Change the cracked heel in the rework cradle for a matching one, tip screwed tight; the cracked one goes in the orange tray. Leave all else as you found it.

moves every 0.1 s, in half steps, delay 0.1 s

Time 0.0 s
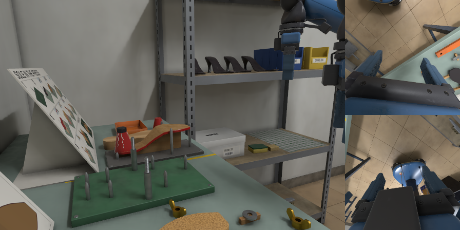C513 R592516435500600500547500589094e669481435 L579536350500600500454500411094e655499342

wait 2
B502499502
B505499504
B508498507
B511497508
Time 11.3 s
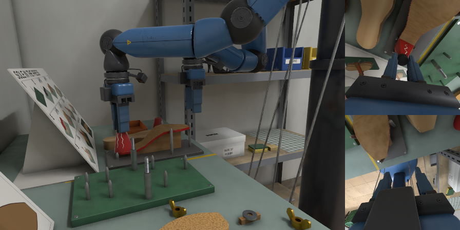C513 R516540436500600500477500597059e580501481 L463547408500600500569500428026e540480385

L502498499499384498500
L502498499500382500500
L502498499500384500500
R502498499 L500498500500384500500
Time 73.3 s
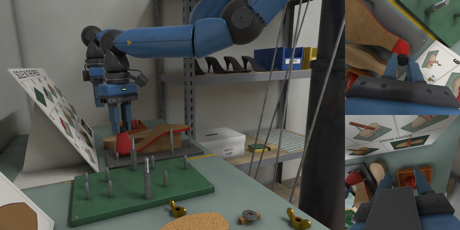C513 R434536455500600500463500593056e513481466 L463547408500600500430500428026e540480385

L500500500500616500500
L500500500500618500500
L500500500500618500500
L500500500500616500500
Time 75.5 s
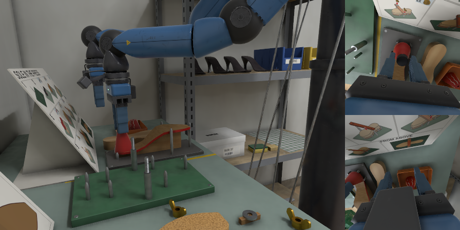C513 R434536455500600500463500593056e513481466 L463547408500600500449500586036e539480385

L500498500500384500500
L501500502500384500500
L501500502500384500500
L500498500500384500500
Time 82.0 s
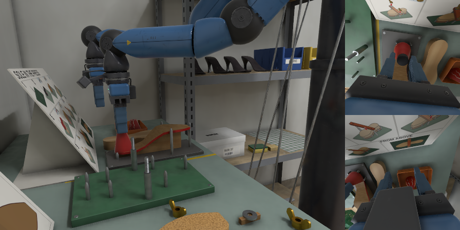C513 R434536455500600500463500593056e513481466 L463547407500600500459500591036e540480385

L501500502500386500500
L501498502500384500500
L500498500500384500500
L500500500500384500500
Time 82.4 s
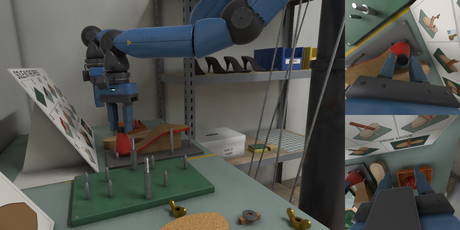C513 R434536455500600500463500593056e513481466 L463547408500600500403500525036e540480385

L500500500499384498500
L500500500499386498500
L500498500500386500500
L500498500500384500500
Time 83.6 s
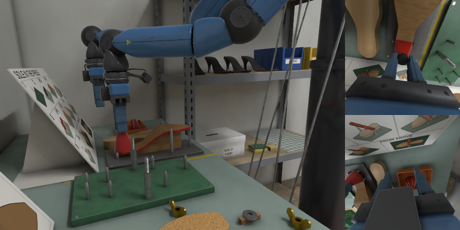C513 R434536455500600500463500593056e513481466 L463547408500600500535500406026e539480385

L502500499500500500500
L502500499
hold
hold
L500500500500546500500
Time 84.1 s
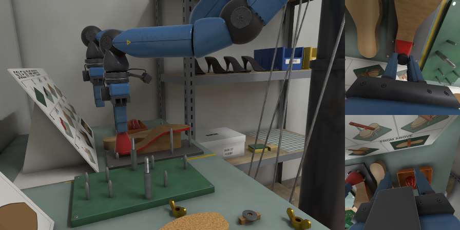C513 R434536455500600500463500593056e513481466 L463547408500600500535500406026e539480385

L500500500500592500500
L500500500500606500500
L500500500500606500500
L500500500500608500500
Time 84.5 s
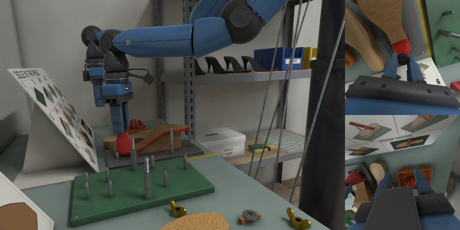C513 R434536456500600500463500593056e513481466 L463547408500600500471500404026e539480385

L500500500500608500500
L500500500500608500500
L500500500500608500500
L502500499500606500500
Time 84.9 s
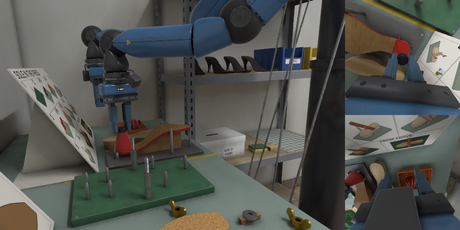C513 R434536455500600500463500593056e513481466 L463547408500600500410500457026e539480386

L499500498500604500500
L499500498500598500500
L499500498500590500500
L502500499500586500500
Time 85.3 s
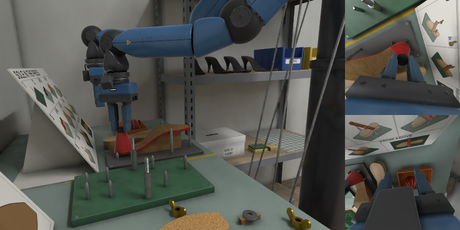C513 R434536456500600500463500593056e513481466 L463547408500600500405500532026e539480386

L502500499500586500500
L502500499500588500500
L503500501500588500500
L504500500500586500500
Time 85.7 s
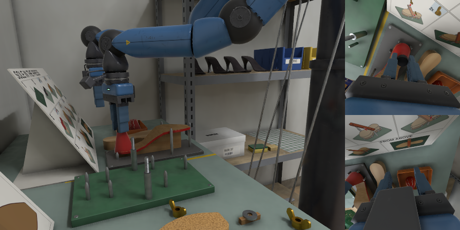C513 R434536455500600500463500593056e513481466 L462547408500600500444500583027e539480386

L503500498500580500500
L503500498499552498500
hold
L503500496500504500500
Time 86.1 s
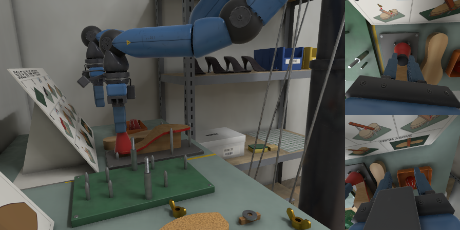C513 R434536456500600500463500593056e513481466 L463547408500600500486500599026e539480386

hold
L502500499
L502500499500500500518
hold
hold
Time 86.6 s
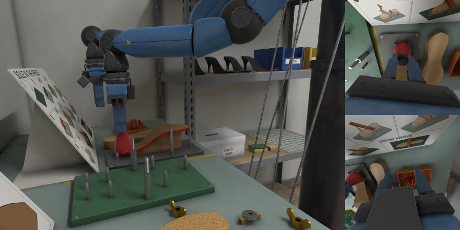C513 R434536455500600500463500593056e513481466 L463547408500600500487500599026e539480385

hold
hold
hold
L500498500
L500488500
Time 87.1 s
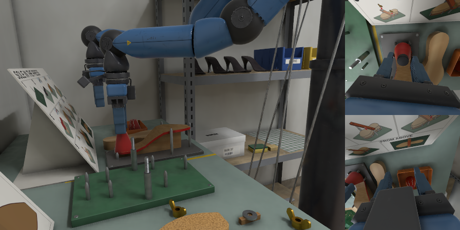C513 R434536455500600500463500593056e513481466 L463547408500600500487500599044e540480385

L500474500
L504456500
L512442498
L532440491
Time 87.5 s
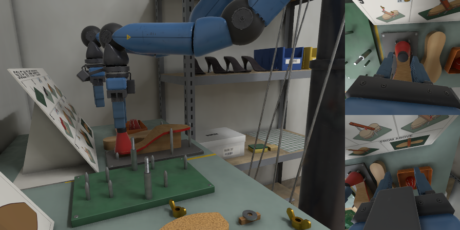C513 R434536455500600500463500593056e513481466 L463542408500600500487500599044e540481385

L551444485
L561452482
L559460483
L546472488499500498500
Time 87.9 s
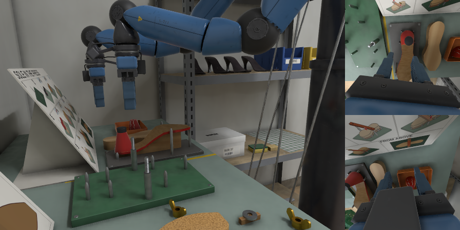C513 R434536455500600500463500593056e513481466 L471530405499600500487499599044e548487383

L528482493
L511492496
hold
hold
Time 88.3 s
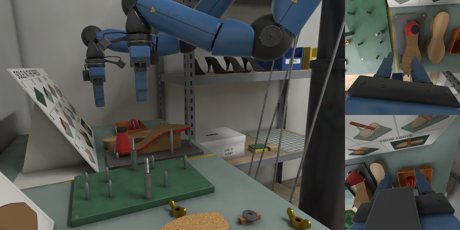C513 R434536455500600500463500593056e513481466 L480525403500600500487500599044e553490381

hold
hold
hold
hold
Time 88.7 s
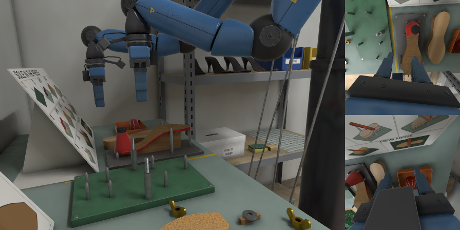C513 R434536455500600500463500593056e513481466 L480525403500600500487500599044e553490381

hold
hold
hold
hold
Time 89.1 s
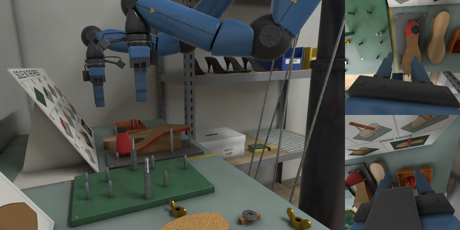C513 R434536455500600500463500593056e513481466 L480525403500600500487500599044e553490381

hold
hold
hold
hold
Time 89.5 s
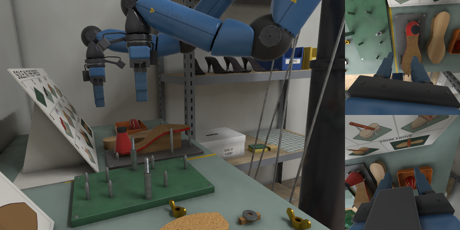C513 R434536455500600500463500593056e513481466 L480525403500600500487500599044e553490381

done
